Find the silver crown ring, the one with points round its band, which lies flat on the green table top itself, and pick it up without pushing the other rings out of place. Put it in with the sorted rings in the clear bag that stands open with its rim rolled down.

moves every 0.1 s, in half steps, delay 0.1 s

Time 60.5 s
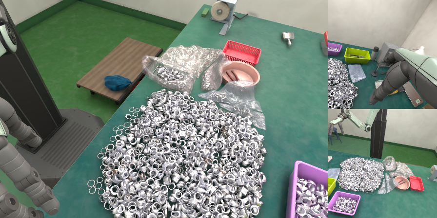C550 R458577285531595493550478416115t519487648i527625649m505626650r484626645e393582374

hold
R500506500
R500520500e500518500
R500536500e500536500
R500544500e500544500
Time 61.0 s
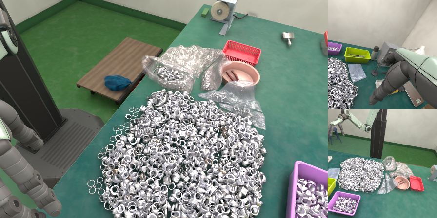C550 R458582285530595493550478416115t519487648i527625649m505626650r484626645e393586375

R500544500e500542500
R500536500e501540498
R500522500e501528496
hold
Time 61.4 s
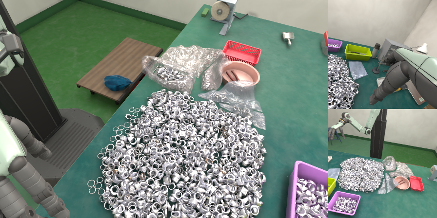C550 R458590285531595493550478416115t519487648i527625649m505626650r484626645e393595375

hold
hold
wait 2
Ri499500500m500494500r500499500
Ri496500500m500466495r500479501
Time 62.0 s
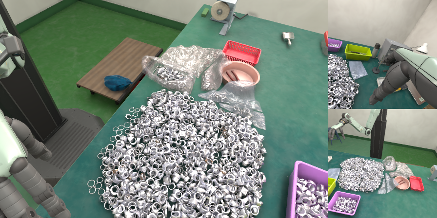C550 R458590285531595493550478416115t519487648i527625649m505625650r484626645e393595374

Ri494500500m501437471r500444487
Ri494500499m502442450r502428452
Rm503468450r503453441
Rr502483457
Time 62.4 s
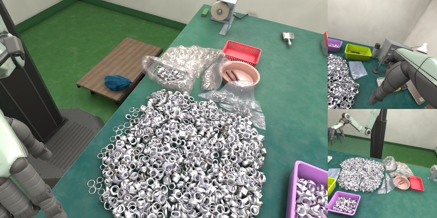C550 R458590285530595493550478416083t519487647i521622649m507557609r485554612e393595375

Rm501498489
Rr500499492
R499500502t500501500i499500500r500500495
R498504506497496501500t500504501i500497500
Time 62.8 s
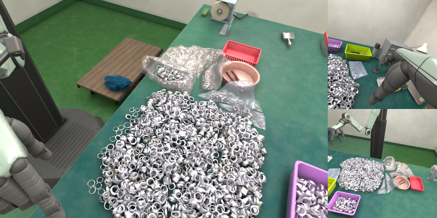C550 R458590285531595493550478416080t519487648i520620650m508553590r486548581e393595375

R498510512495492503500t500507501i500494500
R497520522491486503500t500510501i500491500
R496528532486478506500t500511500i500491499
R495532536481472507500t500510500i500490500
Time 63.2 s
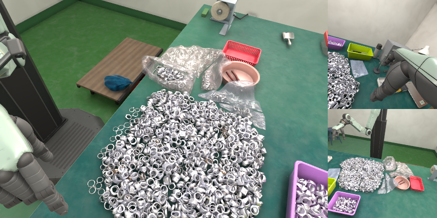C550 R457593289529595491557475422066t520497649i520611650m508553590r486548580e390597380

R494536540481470509500t500510500i500490500
R492538539481470509500t500510500i500490500
R494538538481470507500t500511500i500490500
R494538538481470507500t500510500i500490500
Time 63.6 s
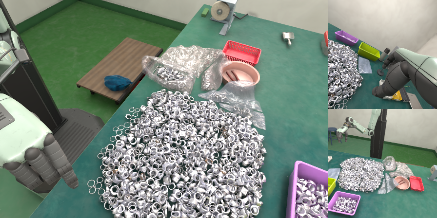C550 R456601297525595482575469442046t520510649i520597650m508553590r486548580e386601390

R494536540481472509500t500510500i500489500
R496536541481472509500t500510500i501489500
R496536539481470509500t500510500i500495500
R494536538481470509500t500501500
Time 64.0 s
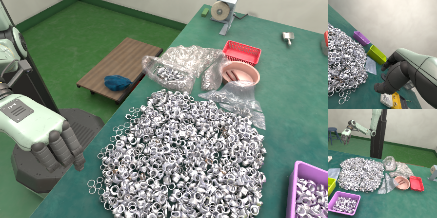C550 R455609306524593473588467465026t520523649i520584650m508553590r486548580e381603399

R494536538483470507500t501507499i501490498m500500498r500501499
R496536539483470507500t500500499i500498500m499500500r500501500
R497536537481470509500t500503500
R497536537481470509500t500505499i500497499m500500501
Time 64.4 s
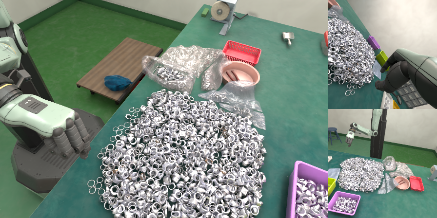C550 R454617314526590465595470492019t520527648i521580650m508553589r486549579e378605407

R496534539481470509500t501515497i502485496m500500496r500500497
R497534537481470509500t499500500i499502500m500499500r500499500
R497536537482470509500t499496502i499508502m500500501
R499534537482472509500t499494502
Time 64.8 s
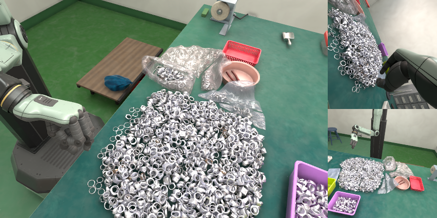C550 R454625322529586457596477518011t520534647i521576649m508552588r486548579e376605413

R499536537481472509500
R497536535481470509500
R498536533481470509500
R500536534481470507500
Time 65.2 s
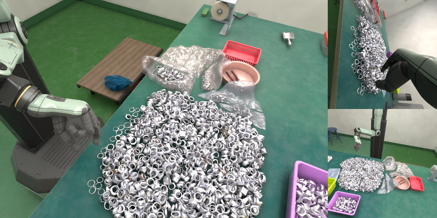C550 R454633330533581451590489542017t519530649i520582650m508553589r486548580e373605418

R500538534483470507500
R499538529481470509500
R500538525481472509500
R501536523485476508500
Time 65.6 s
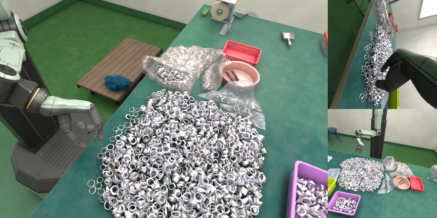C550 R454641337540575448578502562017t519530649i520582650m508553589r486548580e372605421

R500530519487480507500
R499520510492486504500
R499512504
R500506500
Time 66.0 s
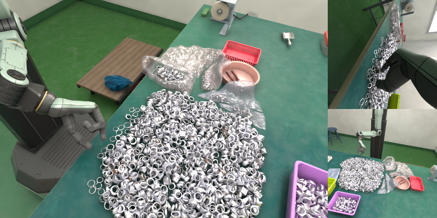C550 R454647340544573447569510572017t519530649i520582650m508553589r486548580e371605422

hold
hold
R504508499496500499500
R508518500490500497500
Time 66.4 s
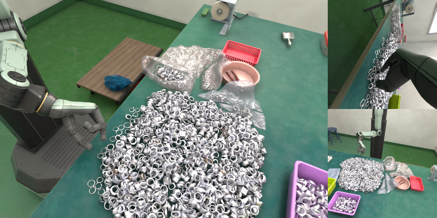C550 R454647340544573447569510572017t519530649i520582650m508553589r486548580e371605422

R513530500487498494500
R517540499483498493500
R513538500487498494500
R504532501
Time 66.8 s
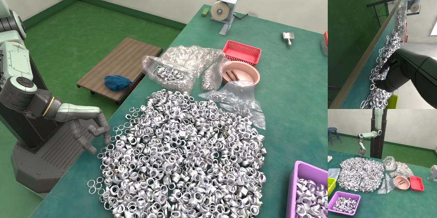C550 R458655339547565441569515571017t519530649i520582650m508553589r486548580e370604424

R501522503498500499500
R502514507
R496508513
R490506518
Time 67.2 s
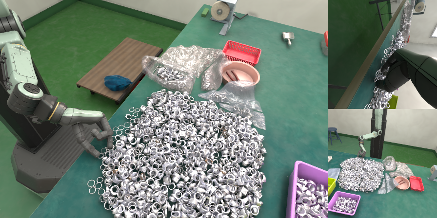C550 R458658340548564440569515571017t519530649i520581650m508553589r486548580e369604425

R483504515
R475504513i500502500
R468504507
R468504501
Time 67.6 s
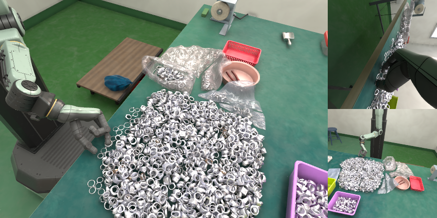C550 R454658343548563440569515571018t519530649i520582650m508553589r486548580e367604429

R474504496
R478504495i500499500
hold
Ri500498500
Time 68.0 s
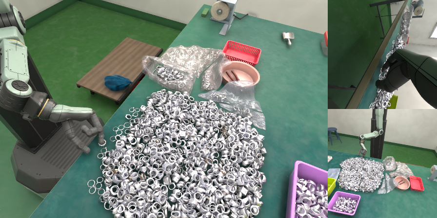C550 R449658343548563440569515571018t519530649i520583650m508553589r486548580e367604431

R498504499
hold
hold
R500500500498500499500
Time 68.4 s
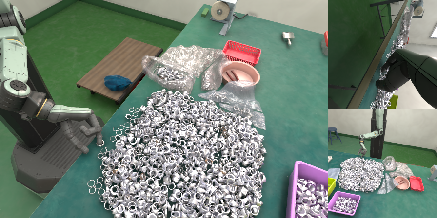C550 R449659343548564440569515571018t519530649i520582650m508553589r486548580e367604431

R498494499499498497500
R501490503499498491500
R508490509499496483500
R512496516500494475500
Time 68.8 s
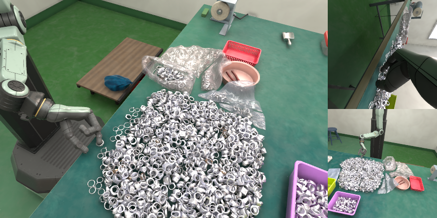C550 R449657343552560440569512572018t519530649i520582650m508553589r486548580e367603432

R515504519499492470500
R514512517498494474500
R508518509499496483500
R503520503499498489500
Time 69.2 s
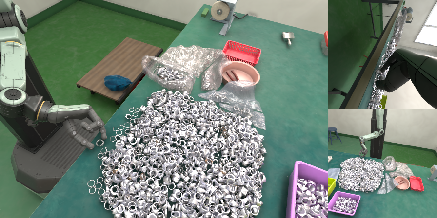C550 R453658347566548442566500575018t519530649i520582650m508553589r486548580e368603433

R500518500
R500512500
R500504500500500500500
hold
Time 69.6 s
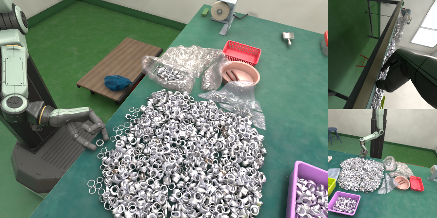C550 R453661347568545442566498575017t518531649i520582650m508553589r486548580e369603432

Rt502500500
hold
Rt502504500i501496500
Rt502505500i501495500
Ri501494500
Rt501505500i500494500
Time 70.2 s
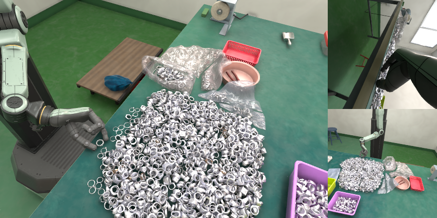C550 R453661347568545442566498575014t518533649i520580650m508553589r486548580e369603432

Ri501493500
Rt501500500i500497499
Rt501503499i501493498m500500499r500501499
Rt502506498i502491497m500500496r500500496
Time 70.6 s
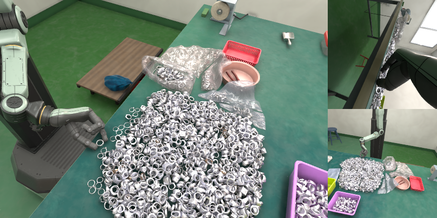C550 R453661347568545442566497575011t518535649i520578651m508553589r486548580e369603432

Ri501492498
Rt501506499i501492498m500500496r500500496
Rm500500496r500500497
Rm500500496r500500497
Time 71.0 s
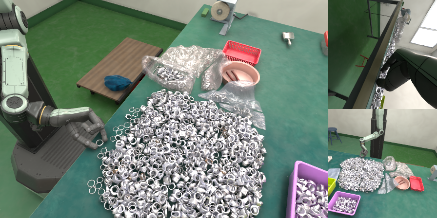C550 R453660347568545442566497575010t519535648i521577650m508553585r486548575e369603432

Rm500500496r500501497
R500500500
R500494500m500500497r500501498
R501486498
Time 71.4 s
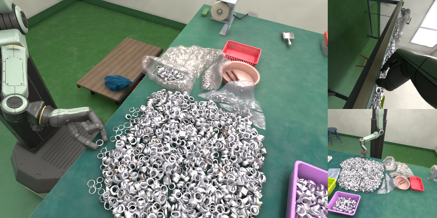C550 R453660347568545442566497575010t519535649i521576650m508553580r486549571e369603432

R503480499t501505499i501495499m500500499r500501499
R507468498504502501500t501504499i501496499m500500502r500501501
R514454496506502502500r500500502
R526446498508504502500m500500502
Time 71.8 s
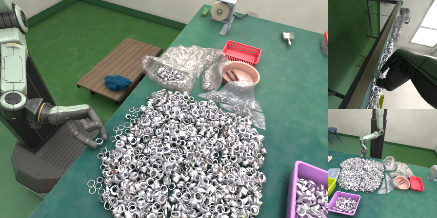C550 R454654347567547442567497575010t519535649i521576650m508553580r486550571e368603433

R539444504509504505500m500500502
R552448514511504505500
R564456522511506504500
R573464527510506503500
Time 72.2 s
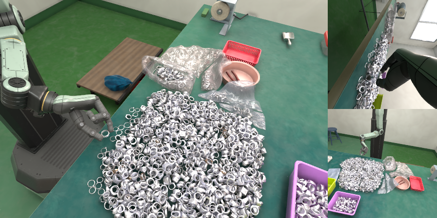C550 R464643348563554444569494572010t519535649i521576650m508553582r486550572e365603430

R576466530510504503500
R576468532511506504500t500505499i500495499
R575468534513506504500t500506499i500494499m500500499
R571470541515508500500r500500499
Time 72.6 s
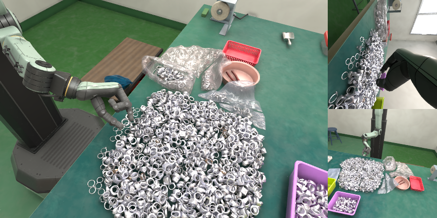C550 R480636355558561445573491567010t519535649i521576650m508553582r486550572e367604423

R569474549518510497500t501507498i501493498m500500498r500501498
R564480558522514496500m500500498
R560484563525516493500m500501498
R549490566526518491500r500500499
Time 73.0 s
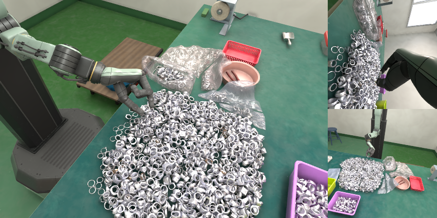C550 R495631366553568449580480557010t519535648i521576650m508553579r486551570e369605418

R538498566526520489500
R530502564524518489500
R521504559523516488500
R517504553520516490500
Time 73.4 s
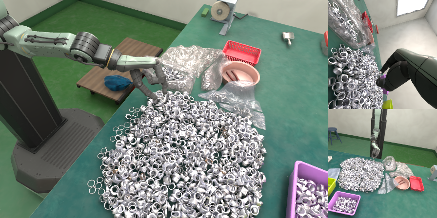C550 R504630381552573455585465540010t519535648i521576650m508554579r486551570e368605417

R514506548520514490500
R512506543518514491500
R508506540515512492500
R508504540516512490500
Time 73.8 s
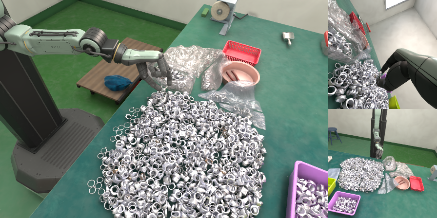C550 R507631391552575459585454524010t519535648i521576650m508554579r486551570e366605416

R507506538518512491500
R507506538517512493500
R507506538515512492500
R506506540515512492500
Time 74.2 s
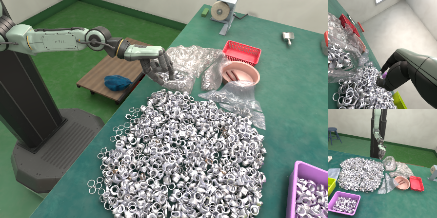C550 R509633400553576463584446510010t519535648i521576650m508554579r486551570e366605415

R508506540515514492500
R508506540518514491500
R509508545518514491500t500506499m500500499
R510508549520516490500
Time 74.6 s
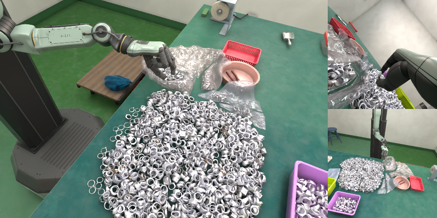C550 R511634409555577467580440495010t519535648i521576650m508554579r486551570e369605414

R510508554522518490500
R510508555522518490500
R509506551520516490500
R507504538515512492500
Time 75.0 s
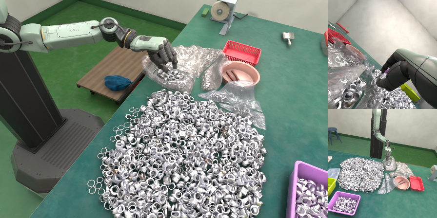C550 R513636421557577471573436475011t519535649i521576650m508554578r486551570e376605416

R504504520509506497500
R502502507504502499500
R499500502i501495499
R498500499500500500500t500505499i501496500m500499501r500500501
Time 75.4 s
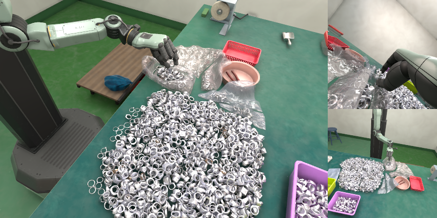C550 R514637426558577473570436468011t519535649i521576650m508554578r486551570e378605416

Rm500499503r500499502
R500500500t500504499
R500502500m500500502r500499502
R500508500
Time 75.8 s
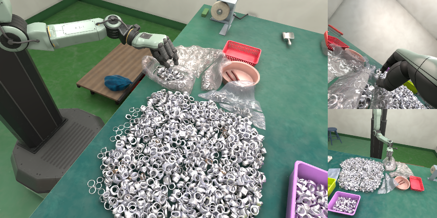C550 R514637426558577473569436468010t519535648i521577651m508553580r486550571e377605416

R500518500
R500530500
R500536500
R500532500
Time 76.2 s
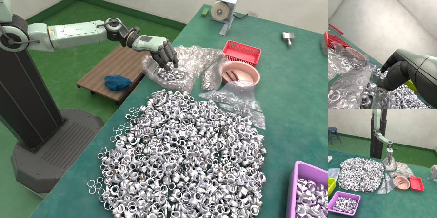C550 R514642426558577473570436468010t519535648i521576651m508553581r486549572e378605417

R500524500
R500518500
R500512500
R500506500
